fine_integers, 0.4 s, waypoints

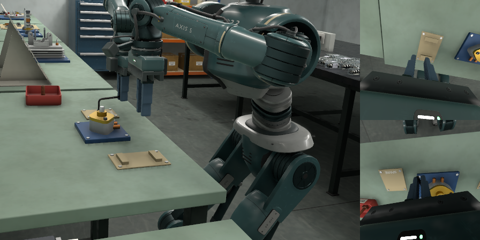R 379 -69 87, -2 -3 -100, -15 99 -2, 7. L 419 240 139, 0 1 -100, -1 -100 -1, 22. Base. Camera 735 1183 417, -38 -88 -29, -92 38 7
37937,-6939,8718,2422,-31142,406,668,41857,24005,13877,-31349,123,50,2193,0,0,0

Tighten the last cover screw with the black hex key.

37763,-3579,8697,-2507,-31124,-11,0,41873,24135,13841,-31372,126,46,2193,14,1,1
